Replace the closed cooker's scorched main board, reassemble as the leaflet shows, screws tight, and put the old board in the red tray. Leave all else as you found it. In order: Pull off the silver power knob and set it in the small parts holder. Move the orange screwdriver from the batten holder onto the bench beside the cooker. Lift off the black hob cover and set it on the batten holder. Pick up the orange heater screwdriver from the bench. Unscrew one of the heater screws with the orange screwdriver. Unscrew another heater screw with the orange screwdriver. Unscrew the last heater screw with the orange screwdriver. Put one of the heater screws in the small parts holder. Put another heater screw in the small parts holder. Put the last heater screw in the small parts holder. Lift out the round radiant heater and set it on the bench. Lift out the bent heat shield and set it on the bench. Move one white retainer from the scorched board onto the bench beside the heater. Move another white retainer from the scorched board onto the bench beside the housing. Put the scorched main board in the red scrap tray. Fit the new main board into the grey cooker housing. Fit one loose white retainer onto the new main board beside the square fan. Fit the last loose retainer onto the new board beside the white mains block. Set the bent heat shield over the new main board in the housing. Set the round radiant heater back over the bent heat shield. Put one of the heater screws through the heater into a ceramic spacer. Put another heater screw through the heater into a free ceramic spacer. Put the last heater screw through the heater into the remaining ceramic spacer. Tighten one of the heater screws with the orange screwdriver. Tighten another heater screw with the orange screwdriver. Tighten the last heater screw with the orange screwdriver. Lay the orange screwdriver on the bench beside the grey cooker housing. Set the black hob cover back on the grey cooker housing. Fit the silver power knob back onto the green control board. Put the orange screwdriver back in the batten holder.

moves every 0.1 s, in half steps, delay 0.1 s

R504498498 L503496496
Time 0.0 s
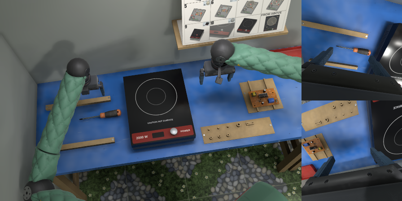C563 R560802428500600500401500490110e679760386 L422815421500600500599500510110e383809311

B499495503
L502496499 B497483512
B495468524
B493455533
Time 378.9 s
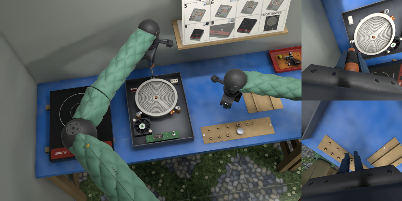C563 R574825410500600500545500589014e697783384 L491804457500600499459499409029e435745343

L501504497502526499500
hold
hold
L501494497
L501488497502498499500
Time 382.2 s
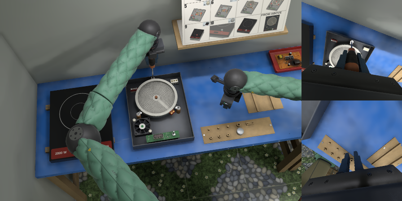C563 R574825410500600500545500589014e697783384 L492804457500600500599500514029e436752342

L501504497503604501500
L501504497502606499500e508488512
L499504498502606499500
L499504498502606499500
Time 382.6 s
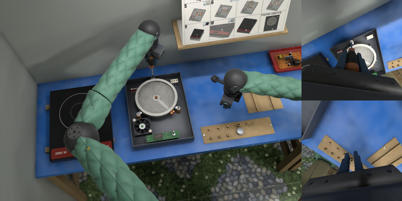C563 R574825410500600500545500589014e697783384 L492804457500600500583500444029e435749343

L501504497503604501500
L502504499503604501500e510492511
L502504499500606500500
L502504499502606499500
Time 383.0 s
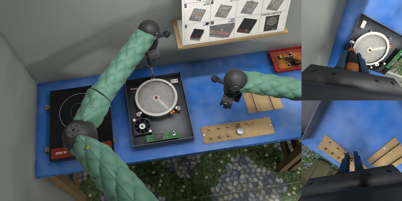C563 R574825410500600500545500589014e697783384 L491804457500600500523500403029e434747343

L501504497502606499500
L501504497502598499500e509494509
L501504497502566499500
hold
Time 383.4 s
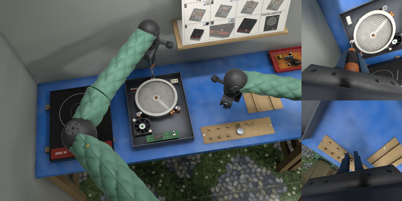C563 R574825410500600500545500589014e697783384 L491804457500600499452499412029e434745343

hold
hold
L501494497
L501488497502500499500
L501486497502484499500
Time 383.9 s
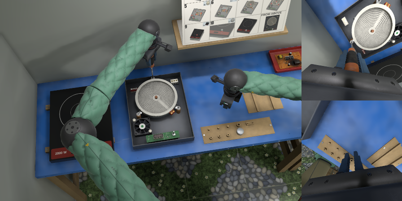C563 R574825410500600500545500589014e697783384 L491804457500600499443500418029e434744343

L501488497501464502500
L500494496500436500500
L501496497500412500500
L501498497500400500500e518516513
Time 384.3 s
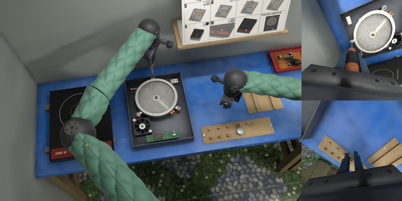C563 R574825410500600500545500589014e697783384 L491803457500600500466500406029e434744343

L501498497500398500500
L501498497500398500500e514510511
L501498497500400500500
L501494497500398500500
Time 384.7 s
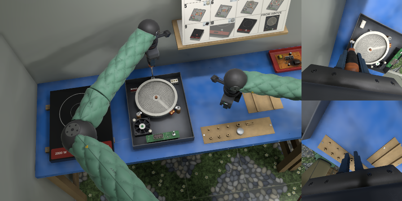C563 R574825410500600500545500589014e697783384 L491803457500600500537500407029e434746343

L501496497500398500500
L501496497500398500500e517514512
L501496497500396500500
L501496497500396500500
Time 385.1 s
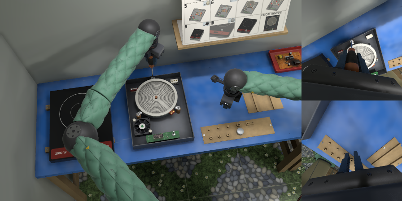C563 R574825410500600500545500589014e697783384 L492803457500600500590500457029e435749342

L501498497500398500500
L501498497500398500500e519518511
L501496497500396500500
L499496498500398500500
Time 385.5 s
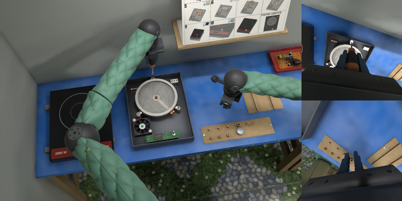C563 R574825410500600500545500589014e697783384 L492803457500600500595500530029e436752342

L499500498500404500500e519520511
L499506498500438500500
L501510497500480500500
L500508496500514500500
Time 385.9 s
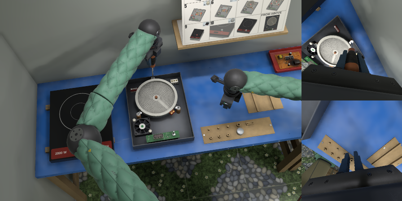C563 R574825410500600500545500589014e697783384 L492804457500600500559500580029e437755342

L501504497502538499500
L499504498500566500500
L499504498500590500500e507488510
L499504498500602500500
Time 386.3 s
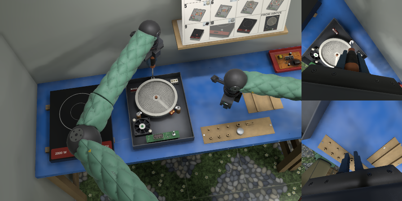C563 R574825410500600500545500589014e697783384 L492804457500600500577500563029e436755342

L499504498500604500500
L501504497500602500500
L498504496502606499500e507492510
L500504496502604499500
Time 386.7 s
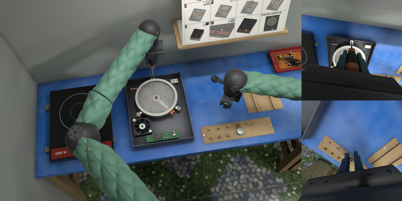C563 R574825410500600500545500589014e697783384 L492804457500600499600500495029e436752343

L499504498502604499500
L501504497501606502500e511492512
L501504497500606500500
L501504497502604499500
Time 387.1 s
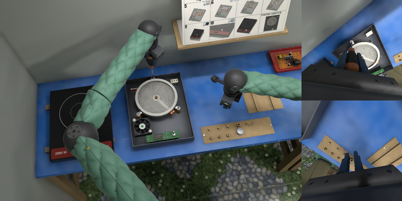C563 R574825410500600500545500589014e697783384 L491804457500600500571499429029e435749343

L499504498502604499500e510494511
L501504497502606499500
L502504499503604501500
L502504499503606501500e513496513
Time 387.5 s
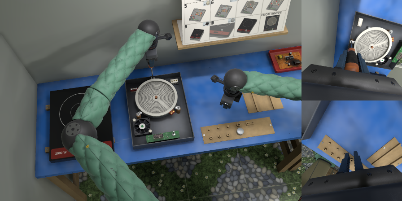C563 R574825410500600500545500589014e697783384 L491804457501600499513499401029e434746343

L502504499502598499500
L501504497502562499500
hold
L501504497502506499500
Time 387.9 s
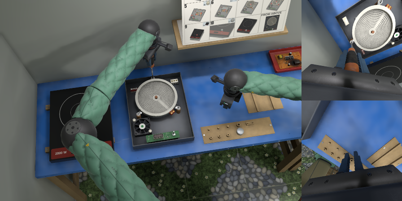C563 R574825410500600500545500589014e697783384 L491804457500600499444499417029e434744343

hold
hold
L502494499
L502488499502498499500
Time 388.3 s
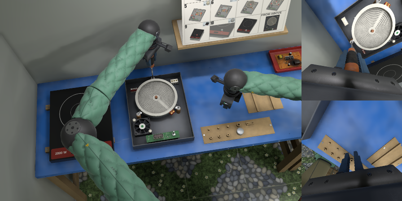C563 R574825410500600500545500589014e697783384 L491804457500600499442500418029e434744343

L501486497502484499500
L501488497502464499500
L500494496500434500500e515508512
L501496497500412500500
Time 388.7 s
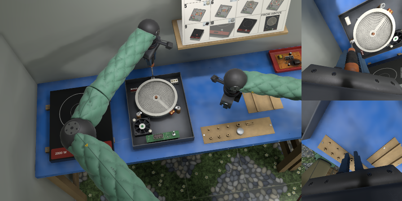C563 R574825410500600500545500589014e697783384 L491803457501600500458500409029e434744343

L501496497500400500500
L501498497500400500500e514512511
L501498497500396500500
L499496498500398500500
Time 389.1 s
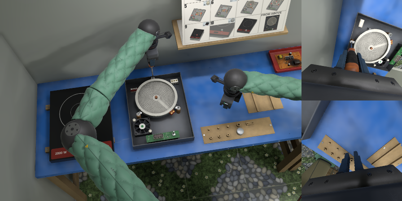C563 R574825410500600500545500589014e697783384 L492803457500600500529500404029e434746343

L500496496500398500500
L500496496500396500500e517516512
L501496497500398500500
L502496499500398500500
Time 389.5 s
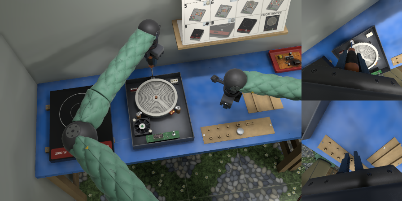C563 R574825410500600500545500589014e697783384 L491803457500600500586500449029e434748342

L501498497500398500500e517516512
L501498497500396500500
L501496497500398500500
L501496497500398500500
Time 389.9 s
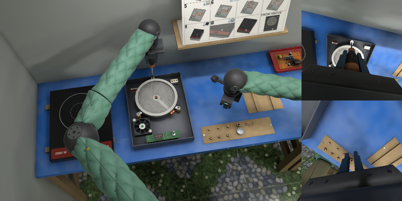C563 R574825410500600500545500589014e697783384 L492803457500600500598500521029e435751342

L501496497500396500500e519518511
L501498497500404500500
L499506498500440500500
L499512498
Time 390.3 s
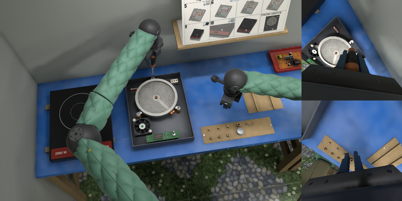C563 R574825410500600500545500589014e697783384 L492803457500600500561500579029e436754342

L499508498502512499500
L500504496502538499500
L498504496500568500500e507490510
L499504498500590500500
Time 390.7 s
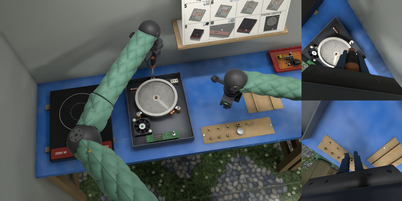C563 R574825410500600500545500589014e697783384 L492804456500600500572500569029e436755342

L499504498500600500500
L501504497500606500500
L499504498500604500500e511490512
L501504497500604500500
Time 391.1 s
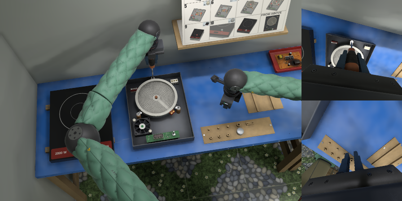C563 R574825410500600500545500589014e697783384 L492804457500600500600500505029e436752342

L501504497502604499500
L501504497503604501500e506490508
L499504498502604499500
L499504498502604499500
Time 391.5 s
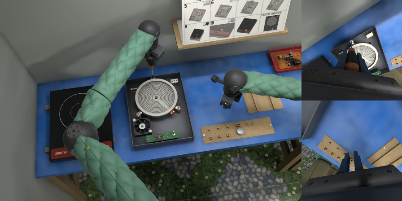C563 R574825410500600500545500589014e697783384 L492804457500600500577500436029e435749343

L501504497503604501500
L502504499503604501500e511492512
L502504499502606499500
L500504500502604499500
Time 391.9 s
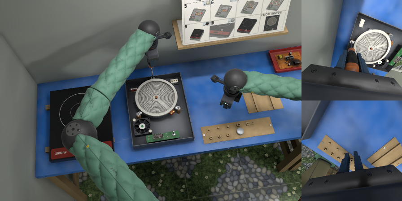C563 R574825410500600500545500589014e697783384 L491805457500600499514499401029e434746343

L501504497503608501500
L501504497503598501500e510494511
L501504497502562499500
L502504499502526499500
